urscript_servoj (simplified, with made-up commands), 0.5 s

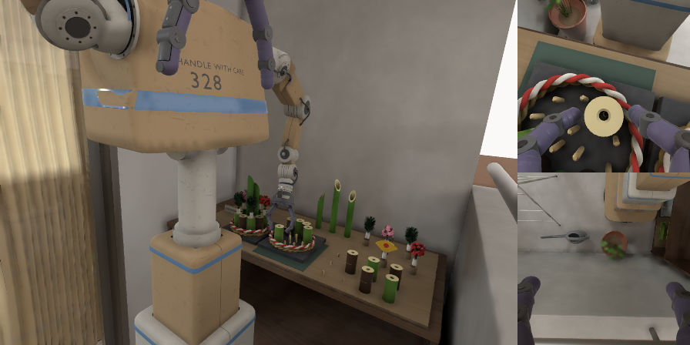R joints 141 33 -110 113 -84 42 75, 324 -248 596, 0 0 -100, 0 100 0, 126, tips 0 -74 146, 0 74 147. L joints -24 70 -70 82 12 16 101, 13 423 92, 17 -43 -89, -95 -32 -3, 48, tips 0 33 146, 0 -31 147. Torso joints 734. Base. Camera 533 -480 560, -56 80 -23, 81 59 5
right: servoj([2.4550, 0.5834, -1.9132, 1.9770, -1.4604, 0.7325, 1.3058])
right: rq_move(0)
right: set_thumb([0.000, -0.074, 0.146])
right: set_index([0.000, 0.074, 0.147])
left: servoj([-0.4140, 1.2208, -1.2296, 1.4354, 0.2109, 0.2767, 1.7655])
left: rq_move(158)
left: set_thumb([0.000, 0.033, 0.146])
left: set_index([0.000, -0.031, 0.147])
set_torso([0.734])
set_base([0.000, 0.000, 0.0000])

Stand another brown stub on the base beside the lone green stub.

left: servoj([-0.4575, 1.3178, -1.2223, 1.5690, 0.2495, 0.2340, 1.7887])
left: rq_move(148)
left: set_thumb([0.000, 0.035, 0.146])
left: set_index([0.000, -0.034, 0.147])
